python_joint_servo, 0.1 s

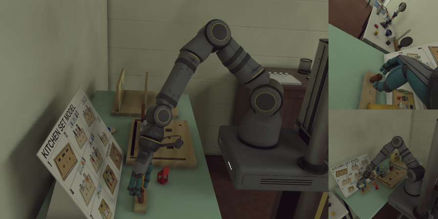R joints 22 43 47 113 -10 9 -41, 456 217 47, -1 0 -100, 50 86 0, 32, tips 13 17 104, 18 62 105, 3 62 105. Torso joints 541. Base. Camera 449 933 621, -6 -91 -41, -100 3 6
arm.servo_j([0.388, 0.748, 0.817, 1.971, -0.181, 0.164, -0.715])
arm.gripper.move(0.032)
arm.move_thumb(0.013, 0.017, 0.104)
arm.move_index(0.018, 0.062, 0.105)
arm.move_middle(0.003, 0.062, 0.105)
torso.move(0.541)
base.move(0.000, 0.000, 0.000)

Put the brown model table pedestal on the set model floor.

arm.servo_j([0.370, 0.772, 0.795, 1.968, -0.190, 0.140, -0.718])
